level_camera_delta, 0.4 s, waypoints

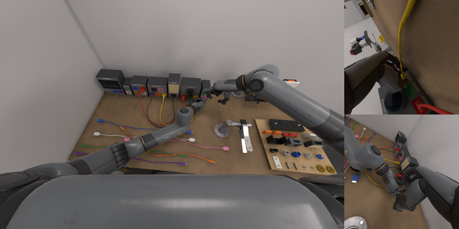R 220 459 379, -7 100 1, -81 -6 58, 16, tips 21 23 109, 26 69 110, 6 41 74, -13 39 66. L 148 586 476, -6 31 95, -99 -16 -1, 14, tips 21 -30 122, 26 -71 122, 6 -50 121, -12 -33 68. Base. Head 0 58. Camera 1440, 0 85 53, 100 0 0

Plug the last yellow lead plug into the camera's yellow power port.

R500501501500500500484t505514499i500494501m500496499r500496499 L499503501499500500499t500500500i500500500m500502496r500500499 B500500500
